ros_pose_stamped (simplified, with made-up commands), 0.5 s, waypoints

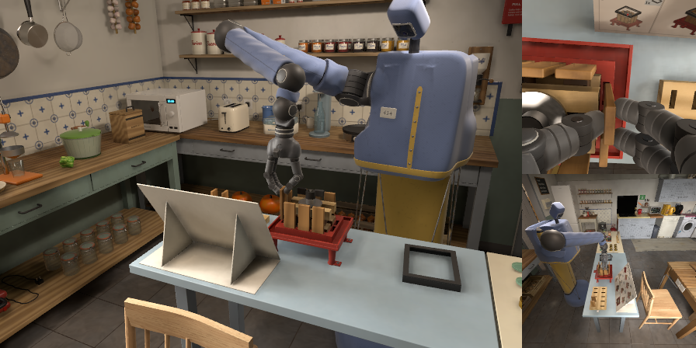R 651 -229 1052, 1 -2 -100, 18 -98 3, 3, tips 0 -13 176, 15 13 178, -15 13 177. Base. Camera 1665 416 1520, -76 -55 -33, -58 81 -3
pose: {position: {x: 0.6513, y: -0.2285, z: 1.0521}, orientation: {x: 0.996, y: 0.093, z: 0.004, w: 0.013}}
gripper: {position: 0.0035}
thumb: {thumb_x: 0.0000, thumb_y: -0.0132, thumb_z: 0.1759}
index: {index_x: 0.0152, index_y: 0.0126, index_z: 0.1776}
middle: {middle_x: -0.0152, middle_y: 0.0130, middle_z: 0.1772}
base: {forward: 0.0000, left: 0.0000, turn_left: 0.000}

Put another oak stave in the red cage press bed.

pose: {position: {x: 0.6501, y: -0.2267, z: 1.0214}, orientation: {x: 0.996, y: 0.089, z: 0.004, w: 0.013}}
gripper: {position: 0.0000}
thumb: {thumb_x: 0.0000, thumb_y: 0.0156, thumb_z: 0.1596}
index: {index_x: 0.0152, index_y: -0.0091, index_z: 0.1670}
middle: {middle_x: -0.0152, middle_y: -0.0089, middle_z: 0.1673}
